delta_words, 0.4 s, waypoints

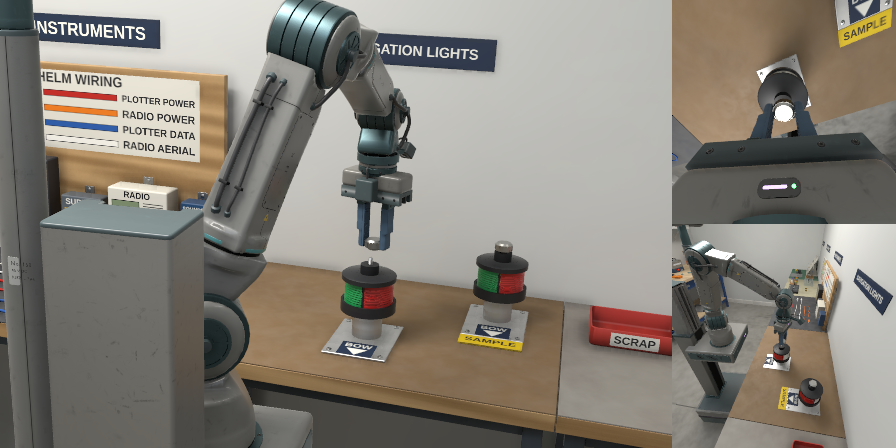R 82 426 1365, 1 100 0, 85 0 -53, 30. Camera 601, 1 28 96, 100 -4 0

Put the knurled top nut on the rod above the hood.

R left 2 down 4 near 1 tipaway 0 close 10
